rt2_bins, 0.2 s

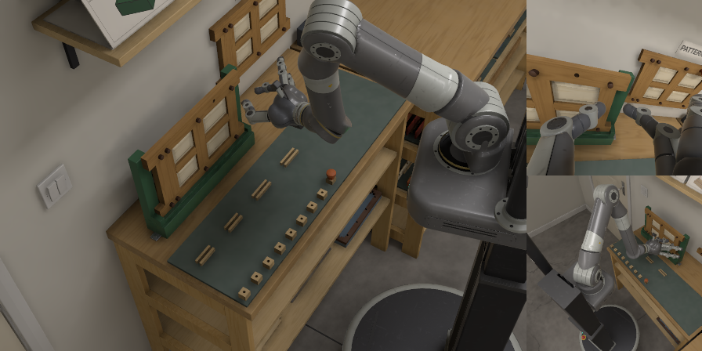R 624 -160 263, 86 -42 -28, -38 -90 20, 29, tips 0 -27 176, 30 122 159, 0 25 178, -30 120 160. Base. Camera 113 1133 1505, 24 -62 -75, -95 -31 -5

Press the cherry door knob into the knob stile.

0 107 131 124 133 152 115 189 128 128 128 128 128 128 128 128 128 128 128 128 128 128 128
